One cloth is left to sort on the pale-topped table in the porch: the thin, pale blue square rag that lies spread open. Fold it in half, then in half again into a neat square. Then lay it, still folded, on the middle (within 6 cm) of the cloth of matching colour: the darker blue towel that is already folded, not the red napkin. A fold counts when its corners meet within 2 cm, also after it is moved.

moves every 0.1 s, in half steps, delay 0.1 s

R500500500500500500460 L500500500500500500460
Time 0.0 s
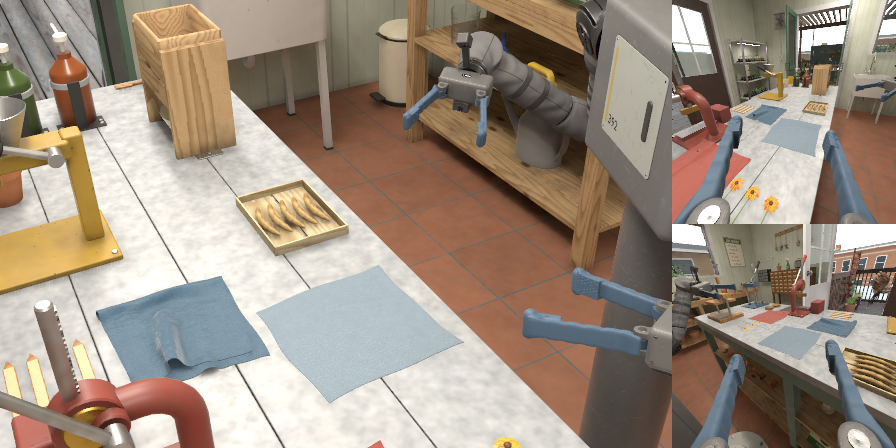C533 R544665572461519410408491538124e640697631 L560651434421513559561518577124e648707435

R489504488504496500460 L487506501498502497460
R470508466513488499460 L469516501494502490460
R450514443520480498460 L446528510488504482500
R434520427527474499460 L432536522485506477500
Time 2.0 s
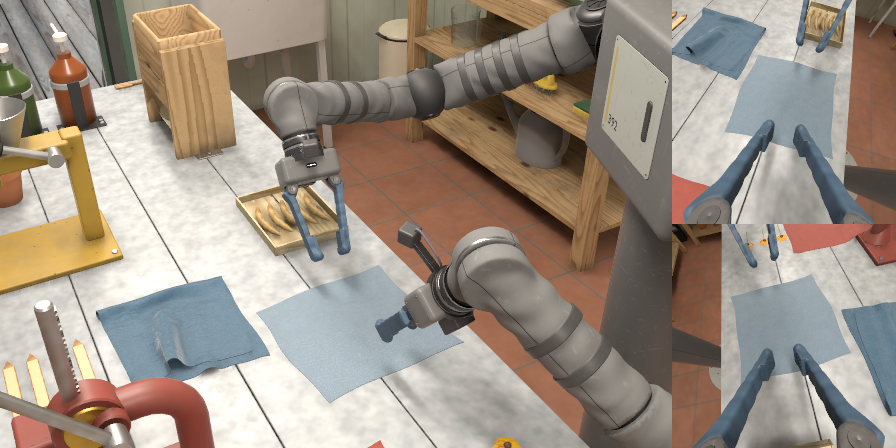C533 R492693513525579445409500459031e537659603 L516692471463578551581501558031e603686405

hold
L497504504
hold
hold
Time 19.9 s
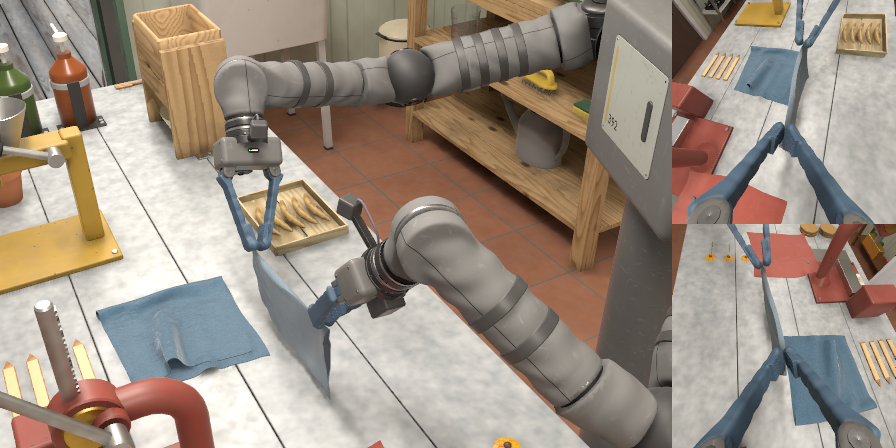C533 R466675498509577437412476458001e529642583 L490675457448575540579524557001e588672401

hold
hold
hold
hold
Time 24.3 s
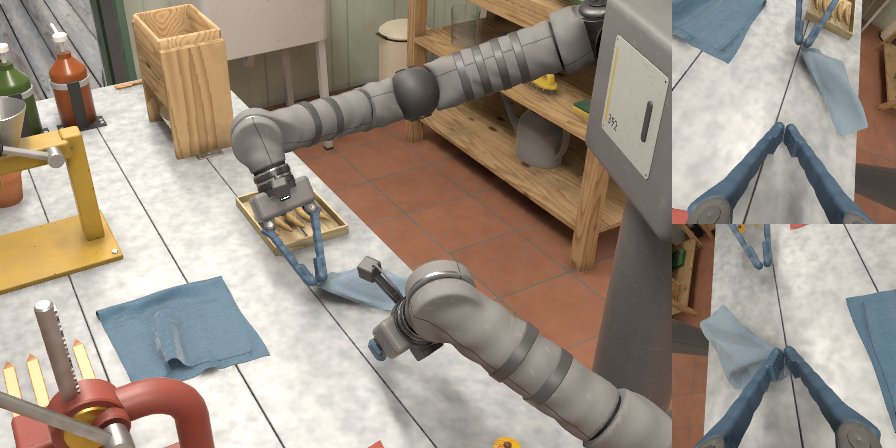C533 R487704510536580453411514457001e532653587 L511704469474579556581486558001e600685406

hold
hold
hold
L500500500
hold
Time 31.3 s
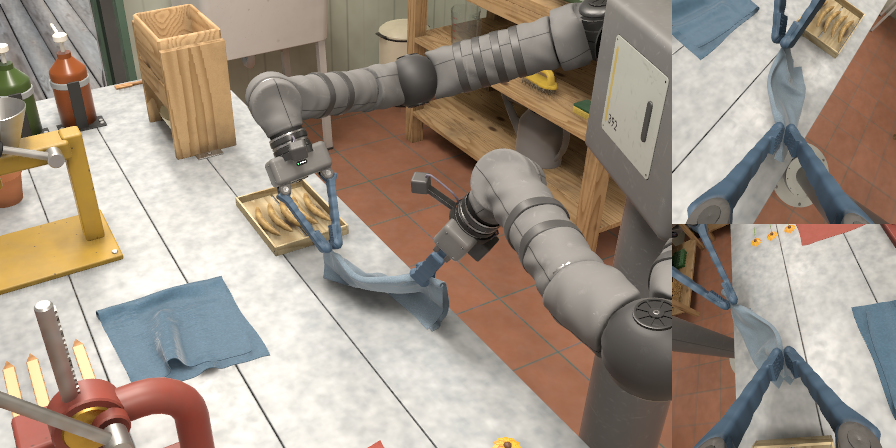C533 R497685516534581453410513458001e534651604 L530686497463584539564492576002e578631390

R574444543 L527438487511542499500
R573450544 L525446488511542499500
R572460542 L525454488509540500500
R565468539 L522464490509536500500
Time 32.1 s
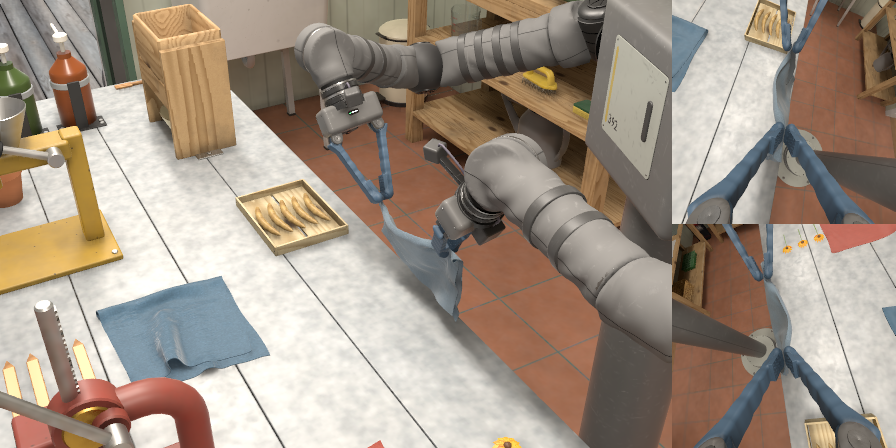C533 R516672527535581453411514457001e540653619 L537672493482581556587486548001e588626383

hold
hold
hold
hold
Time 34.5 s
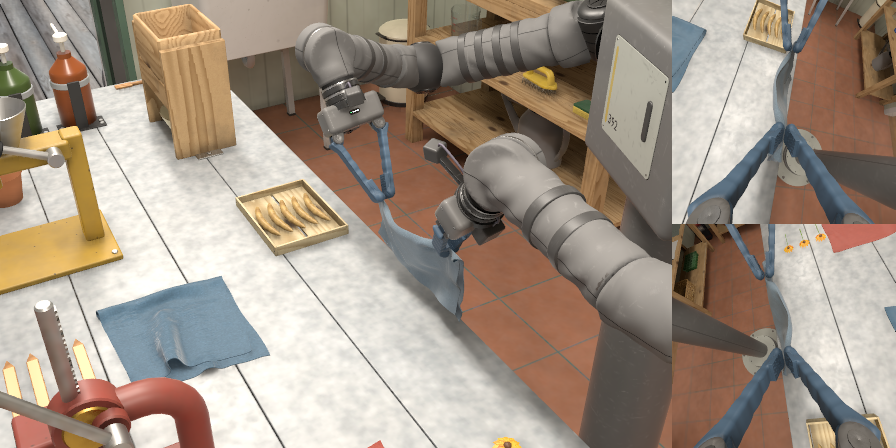C533 R516672527535581453411514457001e540653619 L537672493482581556587486548001e588626383

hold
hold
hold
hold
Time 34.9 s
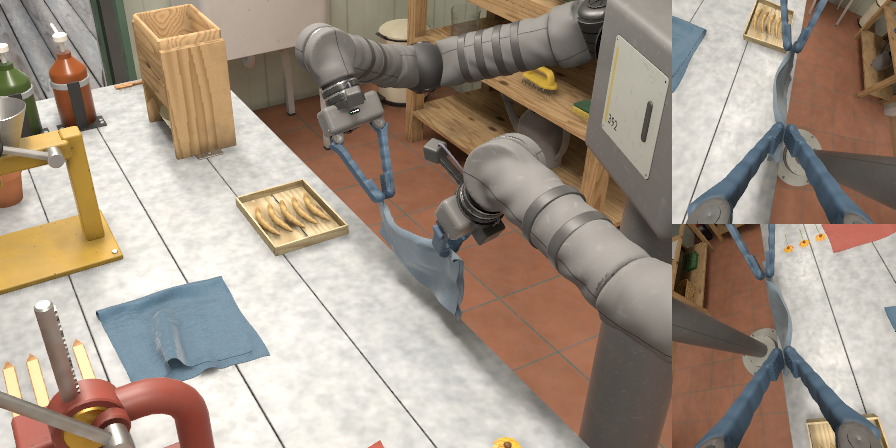C533 R516672527535581453411514457001e540653619 L537672493482581556587486548001e588626383

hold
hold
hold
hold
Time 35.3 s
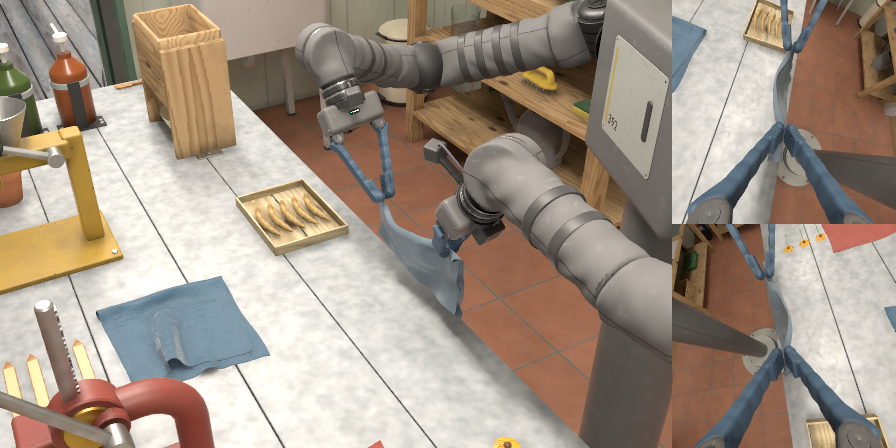C533 R516672527535581453411514457001e540653619 L537672493482581556587486548001e588626383

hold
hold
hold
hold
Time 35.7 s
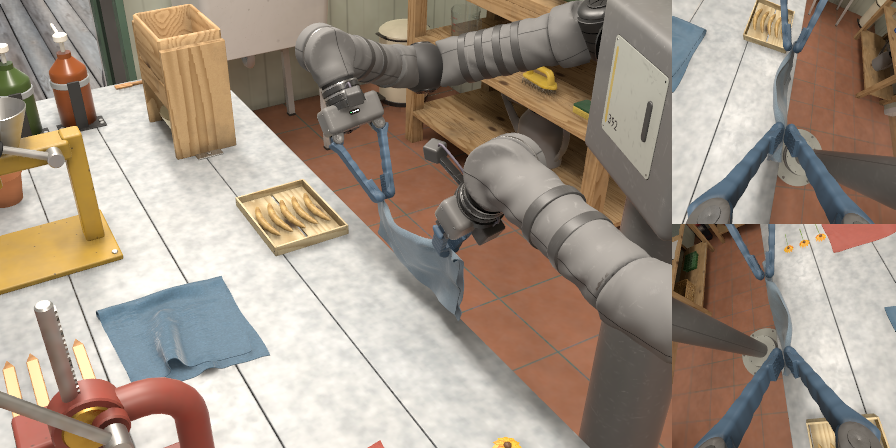C533 R516672527535581453411514457001e540653619 L537672493482581556587486548001e588626383

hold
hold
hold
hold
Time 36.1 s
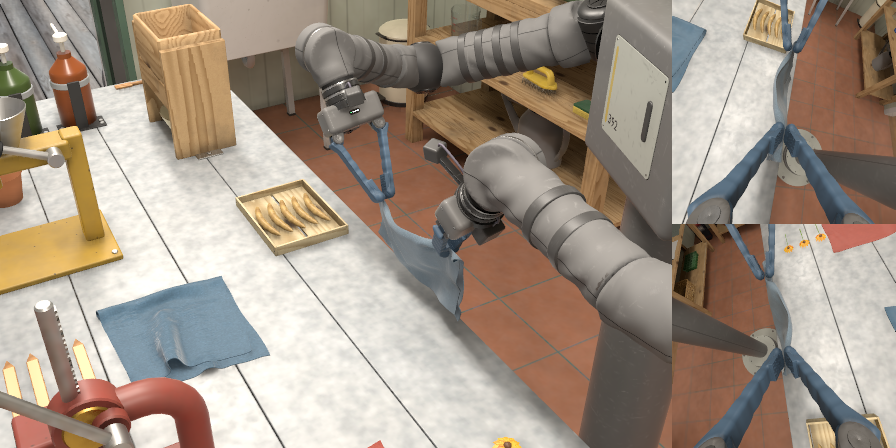C533 R516672527535581453411514457001e540653619 L537672493482581556587486548001e588626383

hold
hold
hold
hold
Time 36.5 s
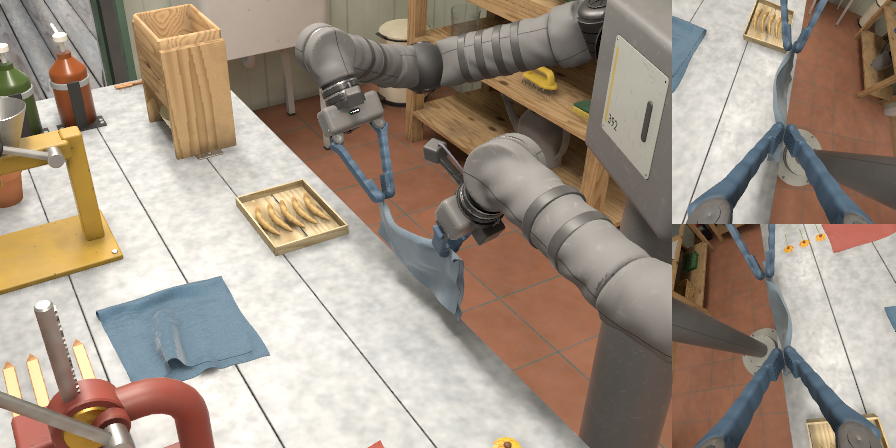C533 R516672527535581453411514457001e540653619 L537672493482581556587486548001e588626383

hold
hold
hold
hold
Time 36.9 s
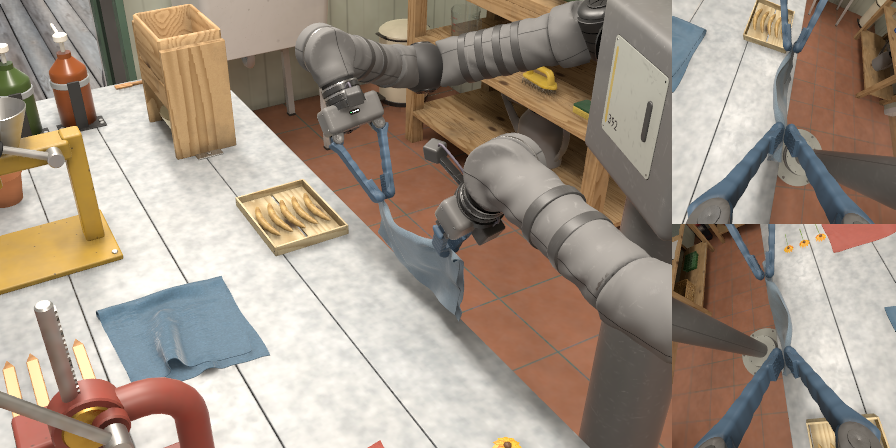C533 R516672527535581453411514457001e540653619 L537672493482581556587486548001e588626383

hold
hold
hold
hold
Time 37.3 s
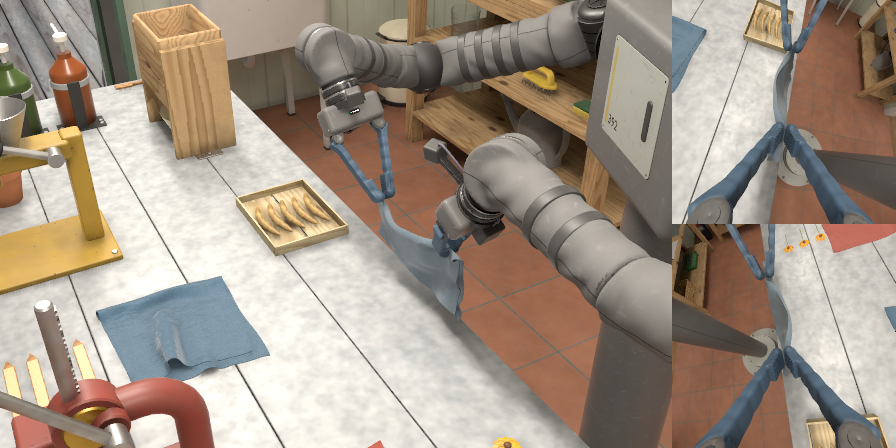C533 R516672527535581453411514457001e540653619 L537672493482581556587486548001e588626383

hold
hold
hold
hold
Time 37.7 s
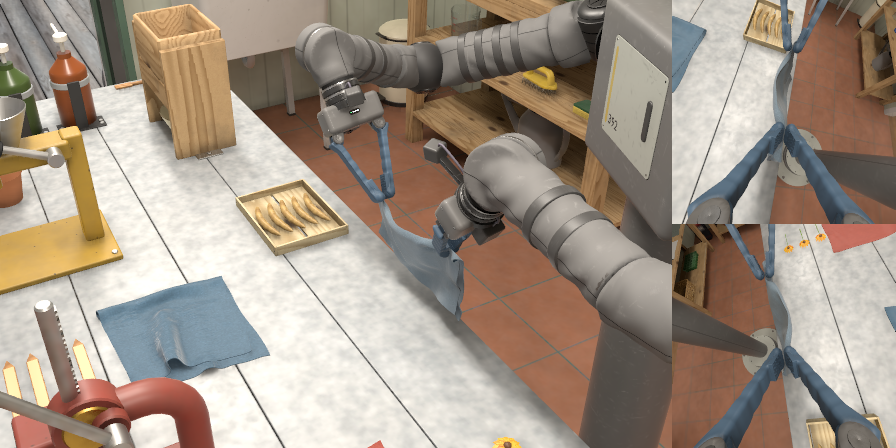C533 R516672527535581453411514457001e540653619 L537672493482581556587486548001e588626383

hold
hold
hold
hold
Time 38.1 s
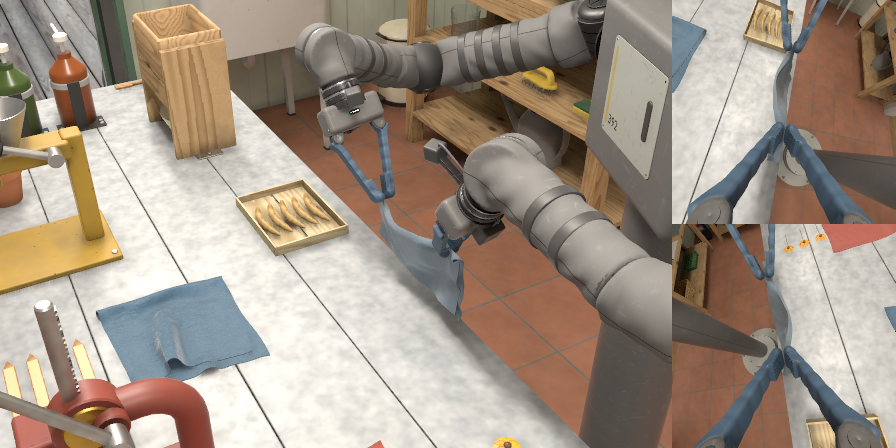C533 R516672527535581453411514457001e540653619 L537672493482581556587486548001e588626383

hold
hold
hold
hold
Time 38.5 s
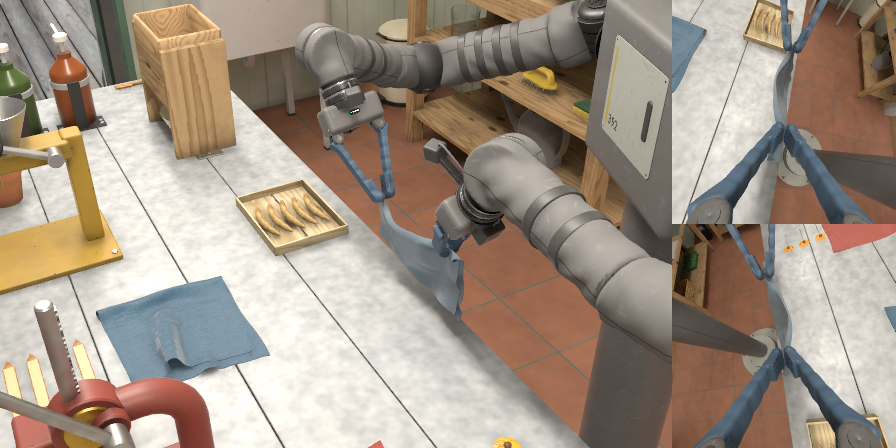C533 R516672527535581453411514457001e540653619 L537672493482581556587486548001e588626383

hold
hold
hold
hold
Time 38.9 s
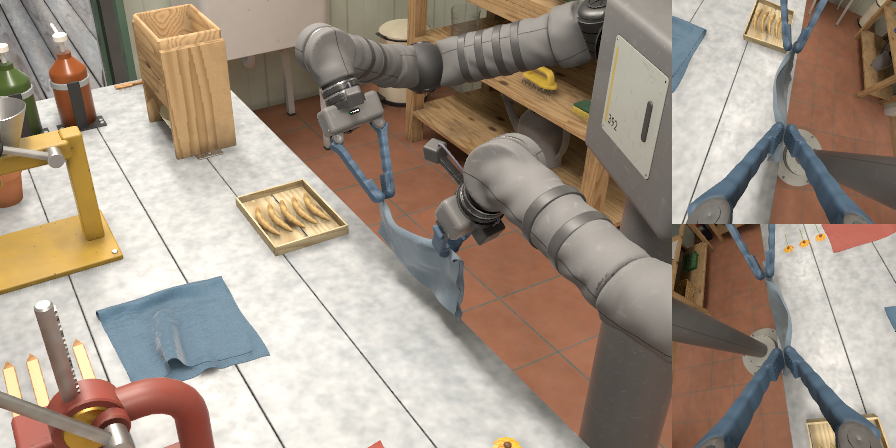C533 R516672527535581453411514457001e540653619 L537672493482581556587486548001e588626383

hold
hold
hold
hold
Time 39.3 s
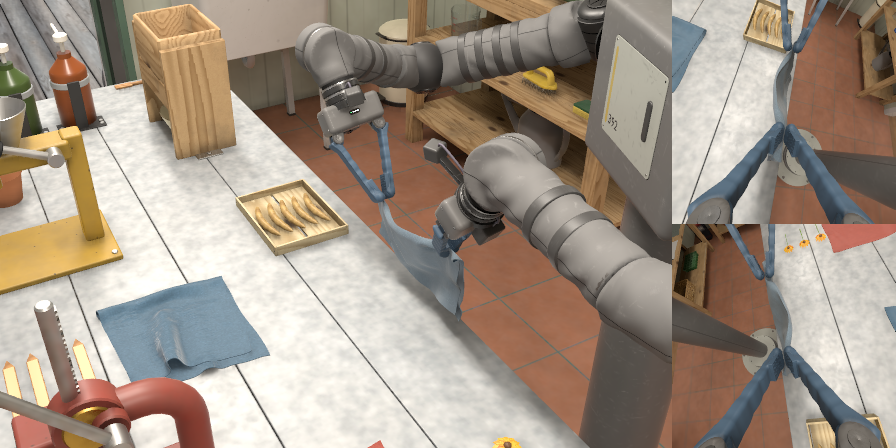C533 R516672527535581453411514457001e540653619 L537672493482581556587486548001e588626383

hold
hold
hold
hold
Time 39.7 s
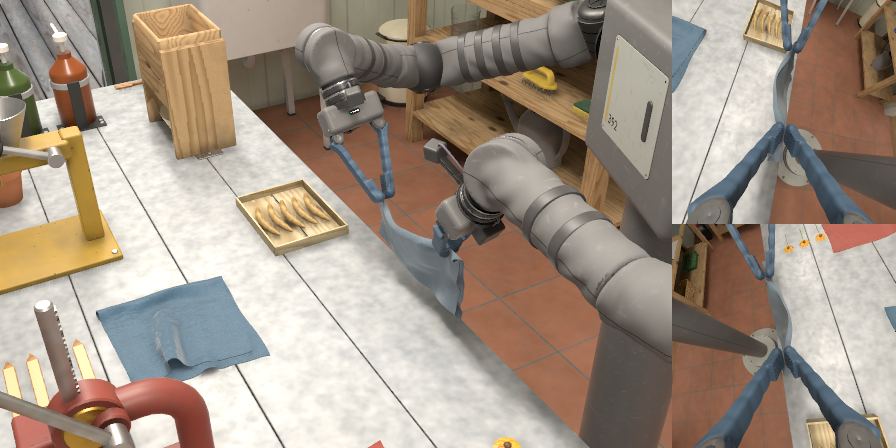C533 R516672527535581453411514457001e540653619 L537672493482581556587486548001e588626383

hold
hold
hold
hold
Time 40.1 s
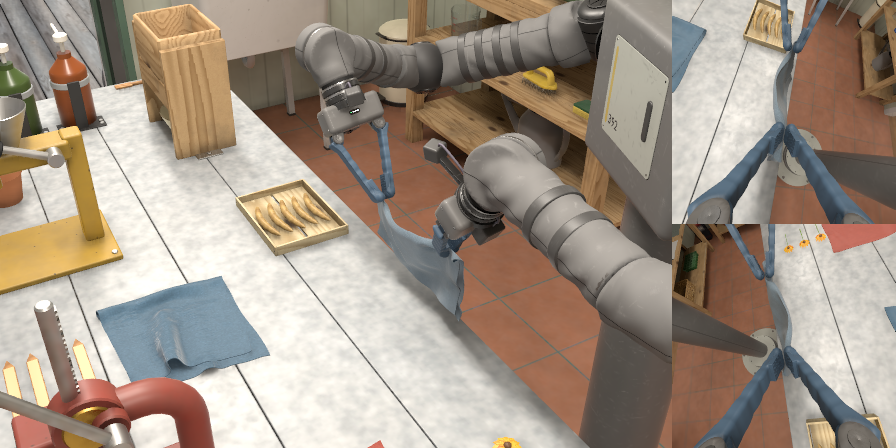C533 R516672527535581453411514457001e540653619 L537672493482581556587486548001e588626383

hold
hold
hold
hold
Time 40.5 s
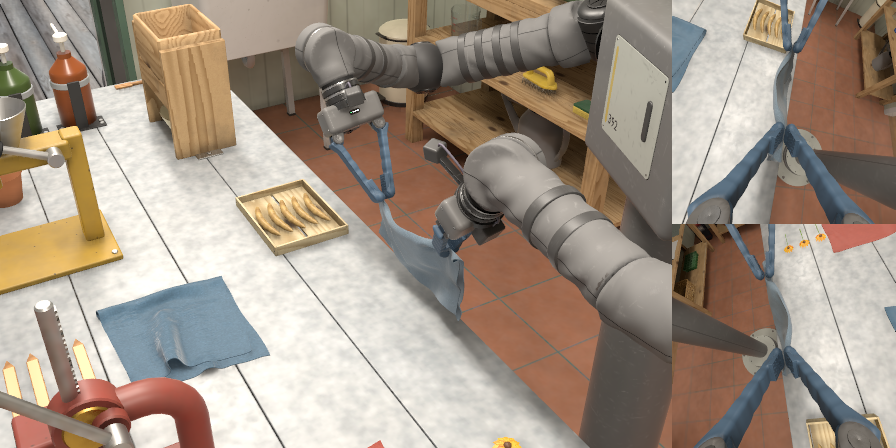C533 R516672527535581453411514457001e540653619 L537672493482581556587486548001e588626383

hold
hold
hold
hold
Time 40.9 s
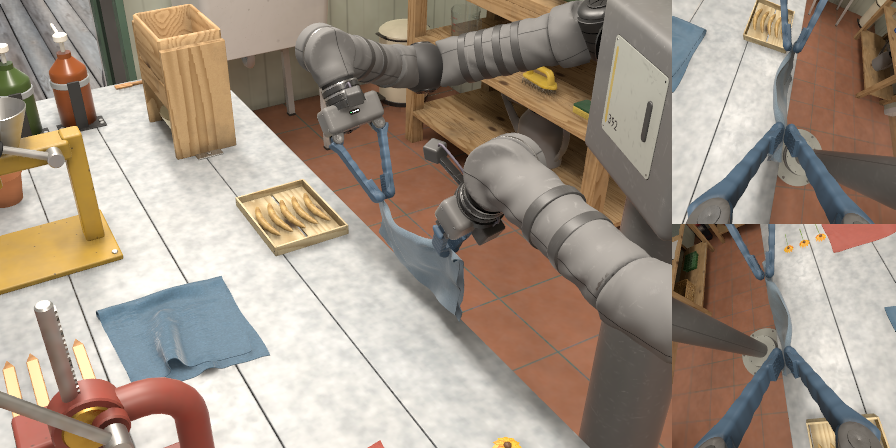C533 R516672527535581453411514457001e540653619 L537672493482581556587486548001e588626383

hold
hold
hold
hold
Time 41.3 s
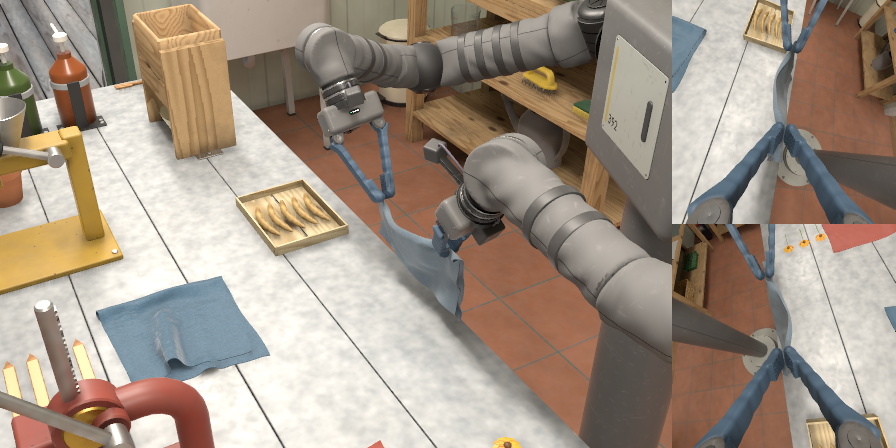C533 R516672527535581453411514457001e540653619 L537672493482581556587486548001e588626383

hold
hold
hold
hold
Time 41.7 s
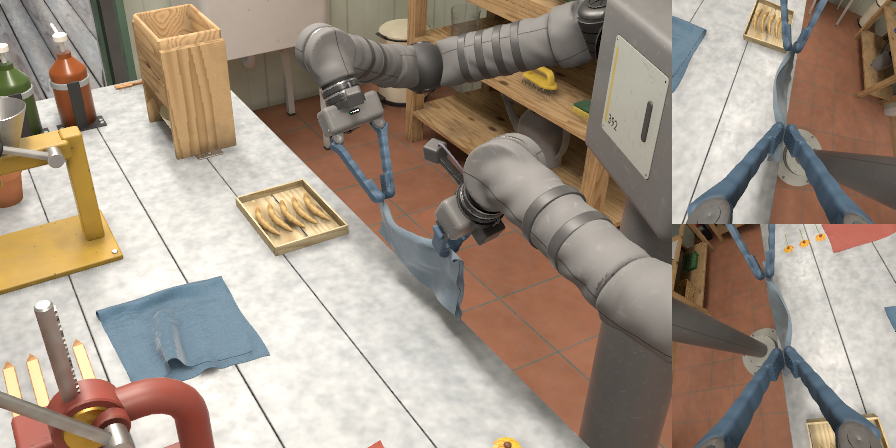C533 R516672527535581453411514457001e540653619 L537672493482581556587486548001e588626383

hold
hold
R491518496 L493518492500498500500
R483536489 L484538484500496500500
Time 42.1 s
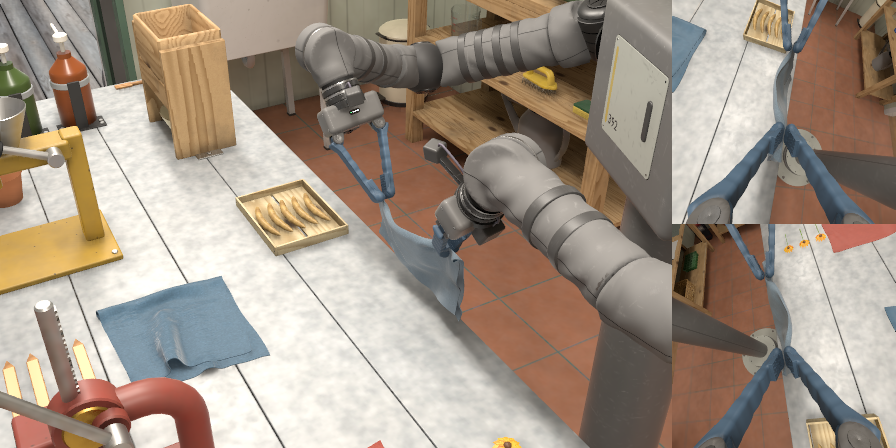C533 R516673527535581453411514457001e540653619 L537673493482581556587486548001e588626383

R469550481 L472552474500494500500
R460554474e494518464 L462554469501492502500
R446552468 L449552462
R436550463 L437548457
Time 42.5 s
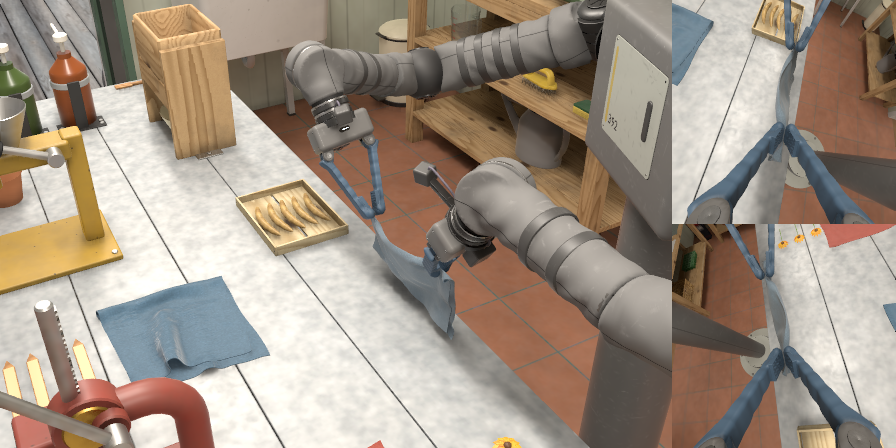C533 R510681524536581453411514457001e539655614 L531681489480580556585486551001e590630382

R427548456 L428550453
R424550453 L424550451500498500500
R424556453 L425556452e487514510
R426562457 L426562454
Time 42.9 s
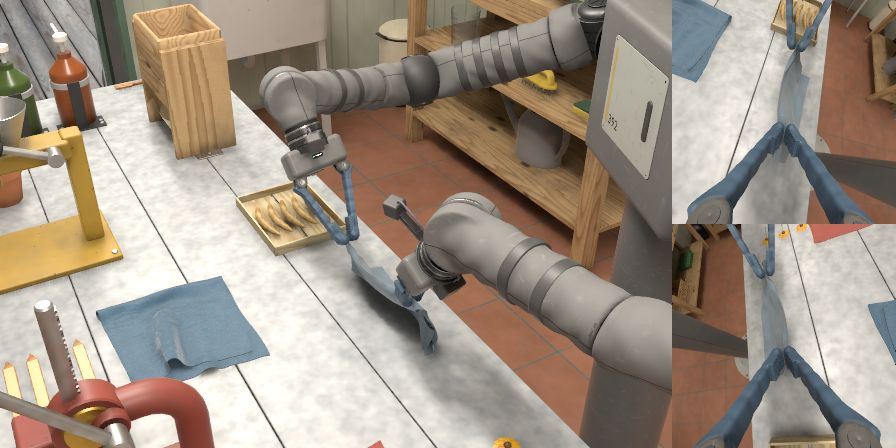C533 R498689516536580453411515457001e535654603 L519689481480580556584485552001e589632383

R432568460 L432568460
R439570465 L441570464
R452568472 L452566472
R462560478 L462560478
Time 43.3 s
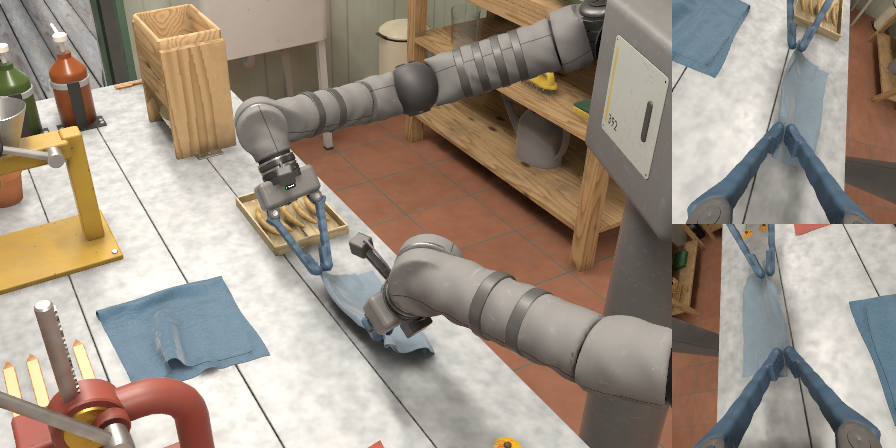C533 R488700511536580453411515457001e532652590 L509700475480580556584485552001e586636386

R476542486 L478542485
hold
L495508496
hold
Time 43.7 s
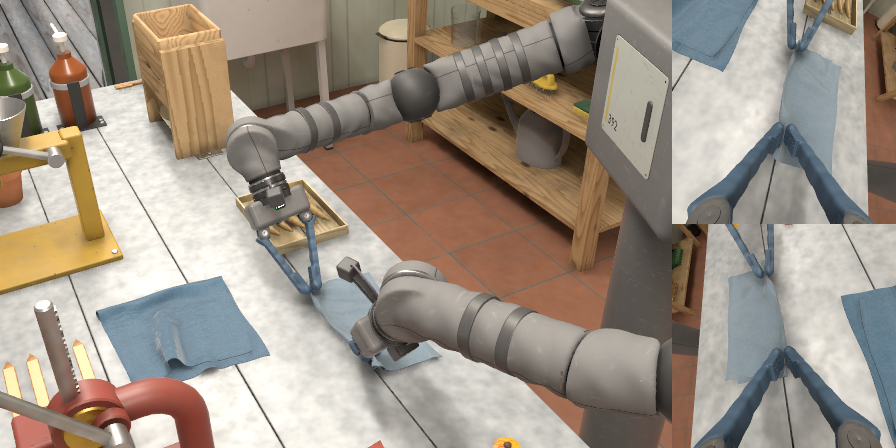C533 R485705509535581453411514457001e532652585 L506705473479580556584486552001e585639386

hold
hold
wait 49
R496476497496500505500 L497474499497500506500
R494450497494500510500e501500522 L494450497495500512500
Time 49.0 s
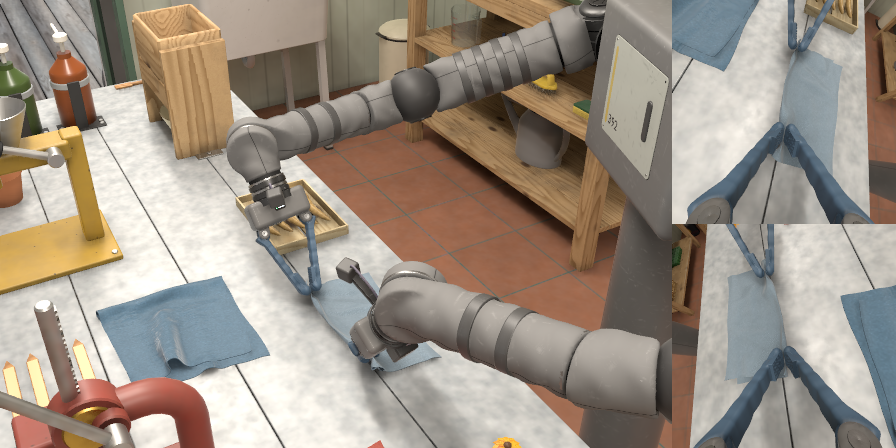C533 R485705509535581452411513457001e532652586 L506705473479580555584487552001e585638386

R487428493491500517500 L487428493491498517500
R480420488488500520500 L481420490488498520500
R469418481485500522500 L468416484488498523500
R459416475484500525500 L457416476487498526500
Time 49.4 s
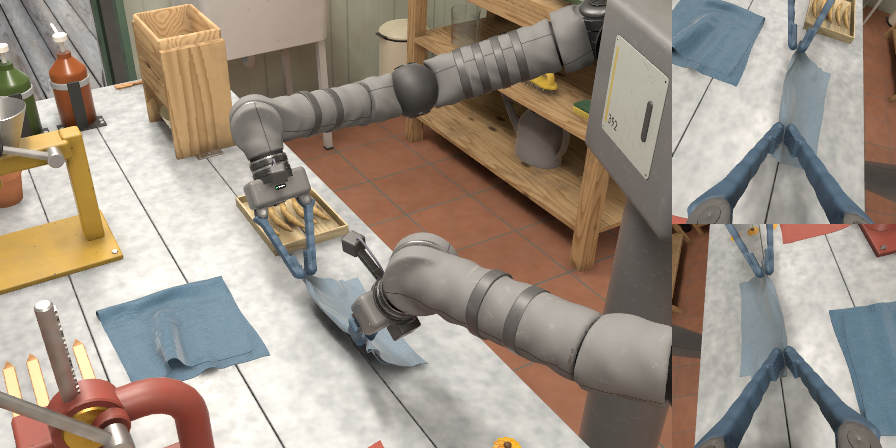C533 R482693507527581448410501457001e532651590 L503693472469581551585499553001e587633385

R445416467483500528500 L445416467486498528500
R436418463483500528500 L435418461484496529500
R432426460483500528500 L434426459486496528500
R437438462486500524500 L437438462487496526500
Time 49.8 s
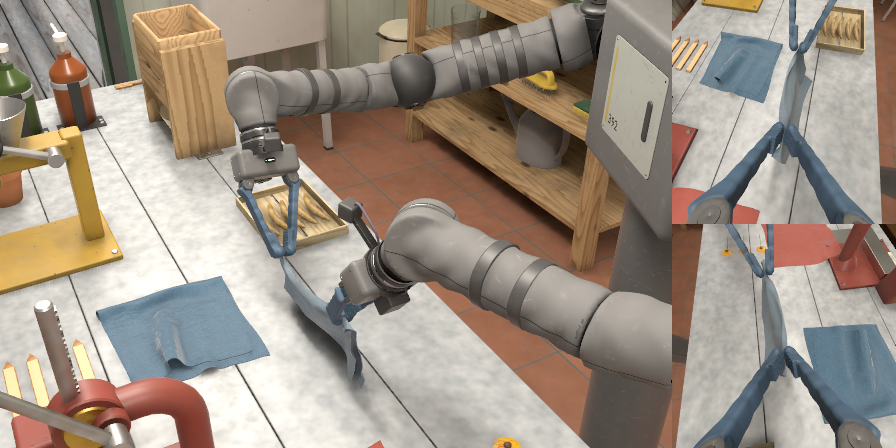C533 R473679501515579441411484457001e530645587 L494679466456579544583516554001e586628384

R455458472489502517500 L455458472
hold
L490492494497500504500
hold
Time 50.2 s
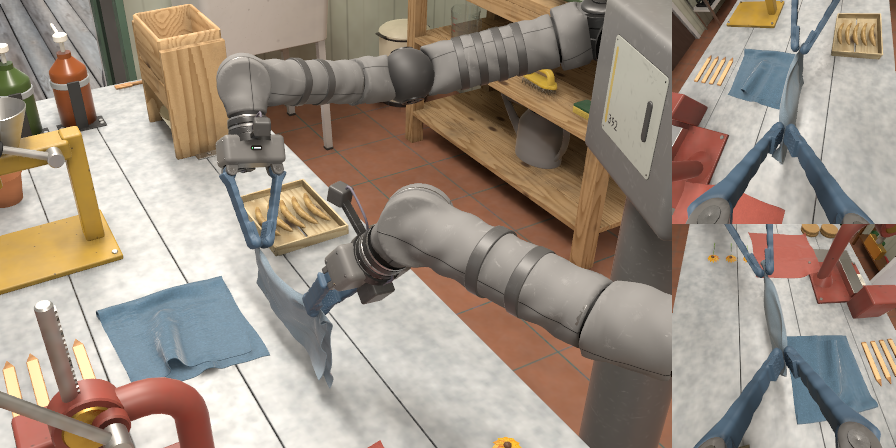C533 R467674498509577437412476458001e529642585 L488674463450577541581524554001e586627384

R500500500500500500500
hold
hold
hold
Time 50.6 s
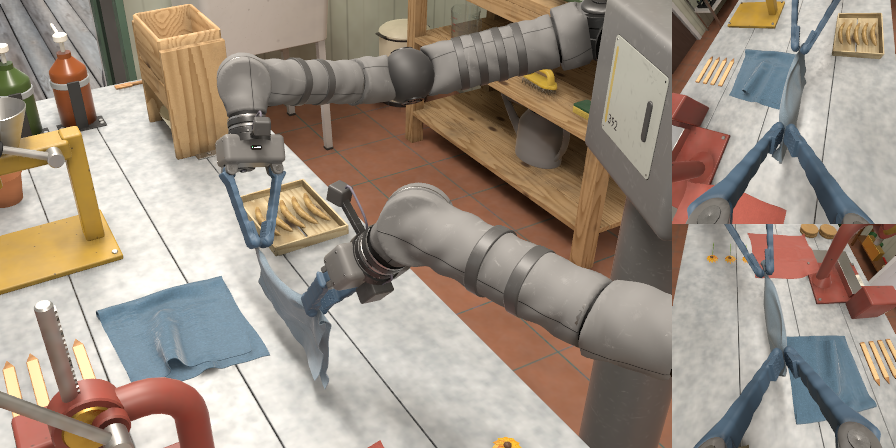C533 R467674498509577437412476458001e529642585 L488674463450577540581524554001e586627384

hold
hold
hold
hold
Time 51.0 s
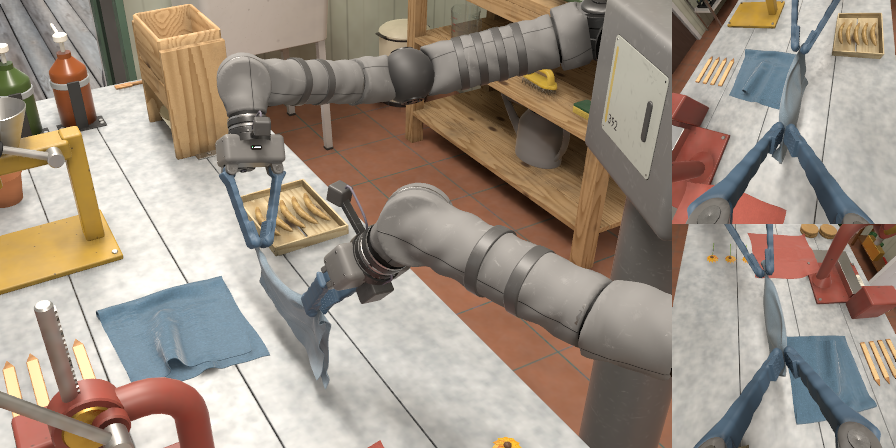C533 R467674498509577437412476458001e529642585 L488674463450577540581524554001e586627384

hold
hold
hold
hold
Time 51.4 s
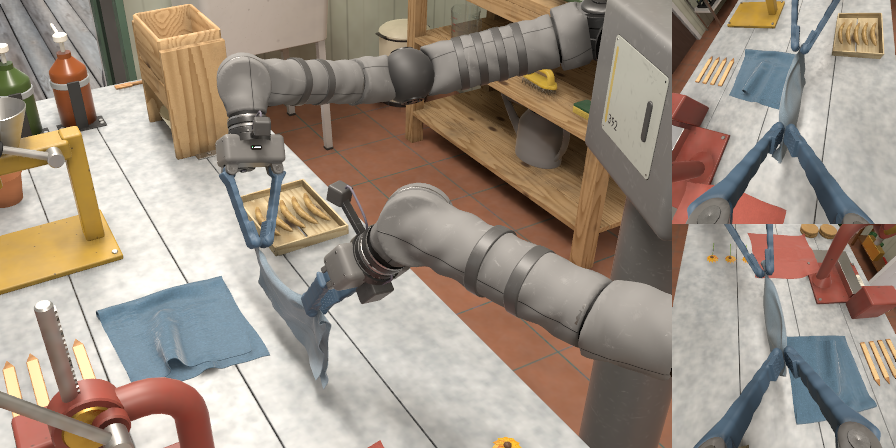C533 R467674498509577437412476458001e529642585 L488674463450577540581524554001e586627384

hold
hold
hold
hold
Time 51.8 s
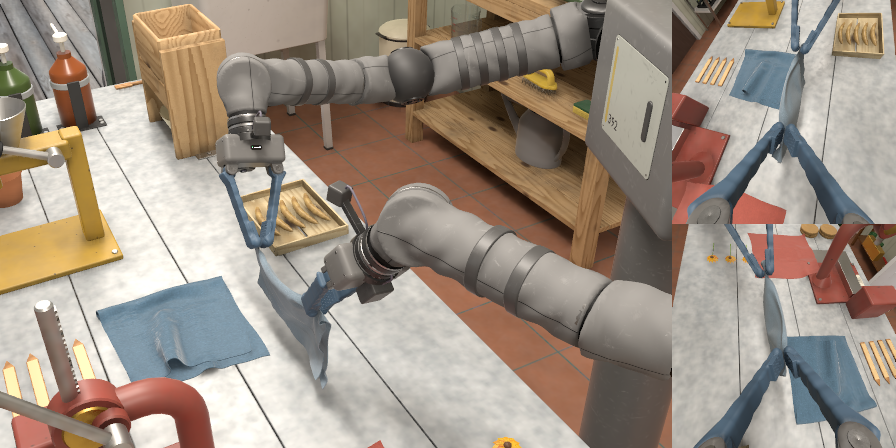C533 R467674498509577437412476458001e529642585 L488674463450577540581524554001e586627384

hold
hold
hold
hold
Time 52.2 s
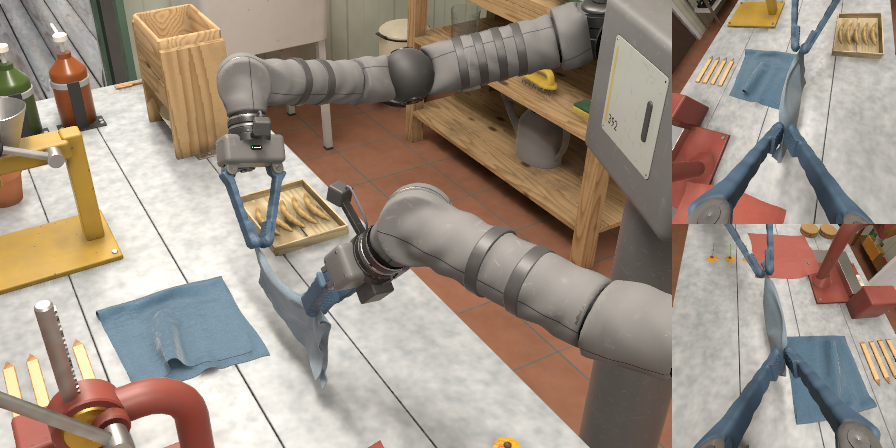C533 R467674498509577437412476458001e529642585 L488674463450577540581524554001e586627384

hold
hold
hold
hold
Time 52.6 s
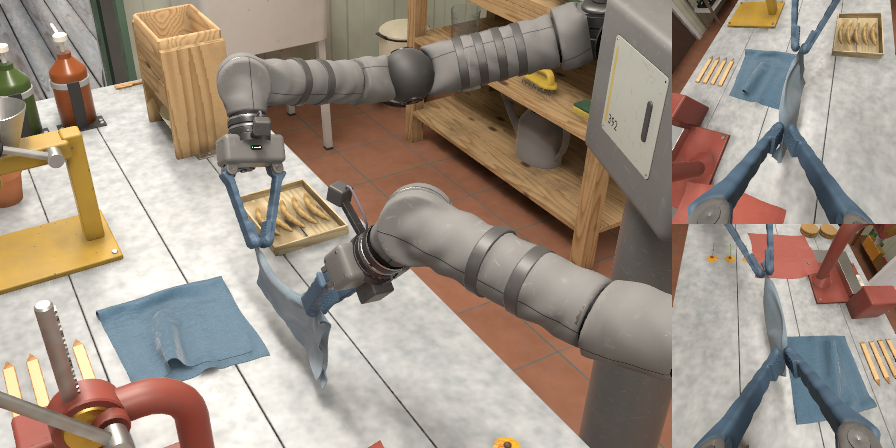C533 R467674498509577437412476458001e529642585 L488674463450577540581524554001e586627384

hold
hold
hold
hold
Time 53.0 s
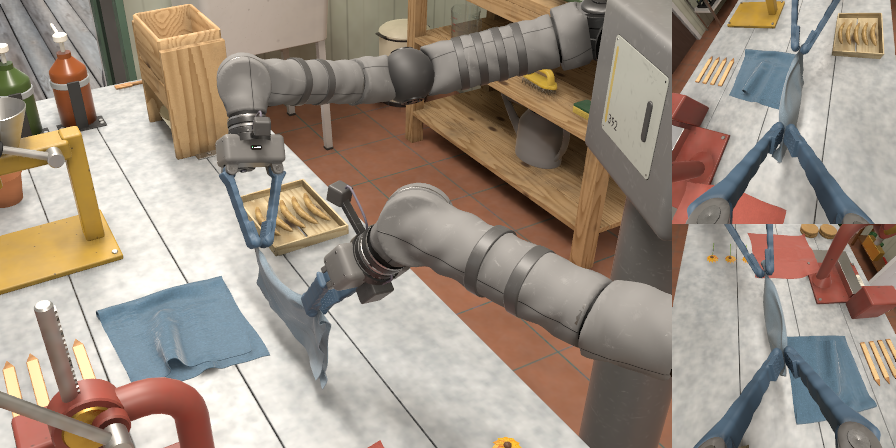C533 R467674498509577437412476458001e529642585 L488674463450577540581524554001e586627384

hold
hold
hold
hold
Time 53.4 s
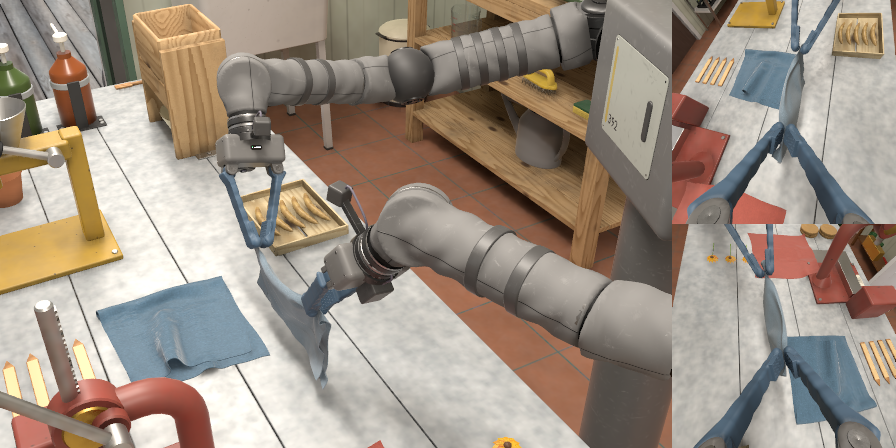C533 R467674498509577437412476458001e529642585 L488674463450577540581524554001e586627384

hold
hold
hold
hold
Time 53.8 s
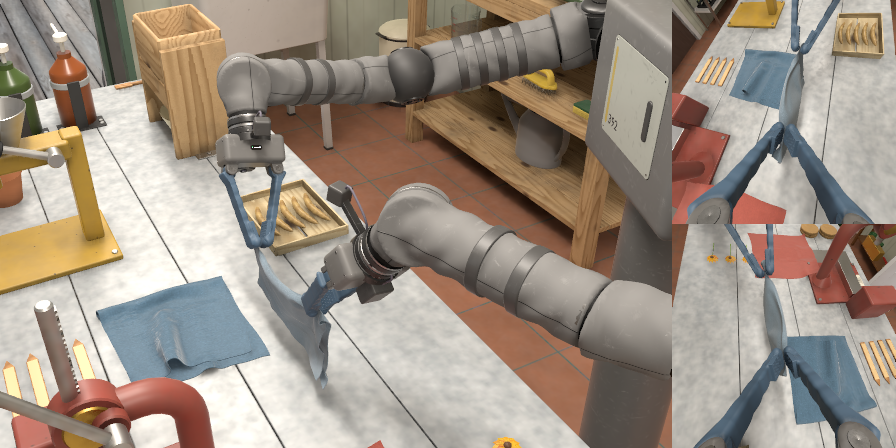C533 R467674498509577437412476458001e529642585 L488674463450577540581524554001e586627384

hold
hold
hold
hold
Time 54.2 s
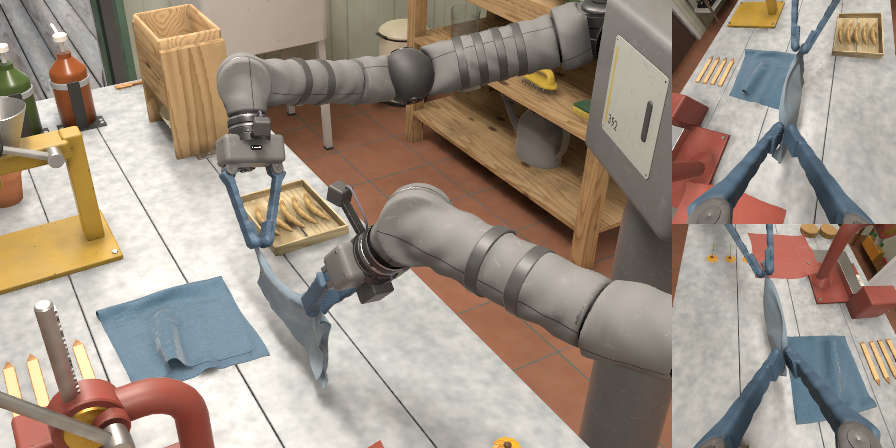C533 R467674498509577437412476458001e529642585 L488674463450577540581524554001e586627384

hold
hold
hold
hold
